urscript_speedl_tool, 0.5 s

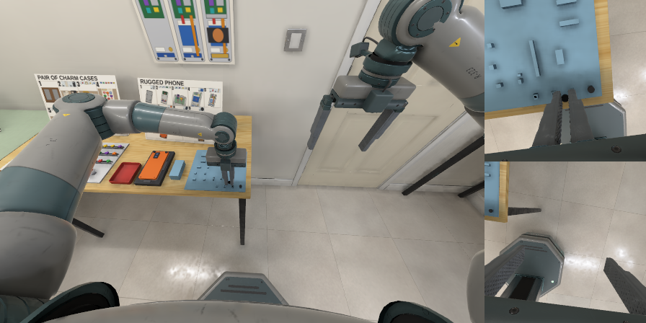R 255 294 320, 0 100 0, 100 0 -5, 128. L -53 535 368, 0 100 0, 100 0 -5, 11. Base. Camera 1382, 0 75 66, 100 0 0

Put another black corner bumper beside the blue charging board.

speedl(in_tool([0.000, -0.002, 0.000, 0.00, 0.00, 0.00]), a=5) # right
rq_move(0) # right
speedl(in_tool([0.008, -0.215, -0.040, 0.00, 0.00, -0.01]), a=5) # left
rq_move(238) # left
set_base([0.000, 0.000, 0.000])
